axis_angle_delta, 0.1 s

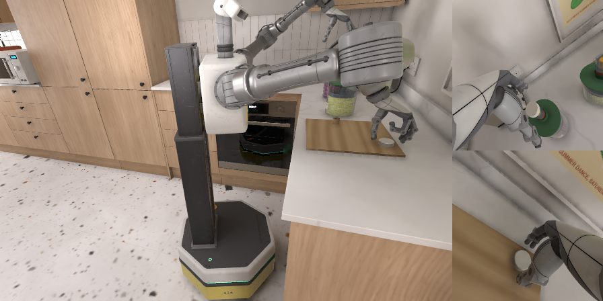R 590 -267 939, 0 0 -100, 94 -33 0, 68, tips 12 9 134, 26 93 135, 7 93 136, -11 43 71. L 623 319 1204, 0 0 -100, -94 34 0, 104, tips 9 10 133, 25 -112 135, 6 -113 135, -11 -113 131. Base. Camera 52 -993 1311, -2 88 -47, 100 -1 -6

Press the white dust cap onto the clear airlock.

right position: 0.0 0.0 -1.1; rotation: -0.31 -0.79 0.52 0.1; gripper: 4.9; thumb: 0.2 1.1 0.1; index: 0.0 -1.1 0.0; middle: 0.0 -1.1 0.0; ring: 0.0 0.0 0.0
left position: 0.0 0.0 0.0
base: 0.0 0.0 0.0
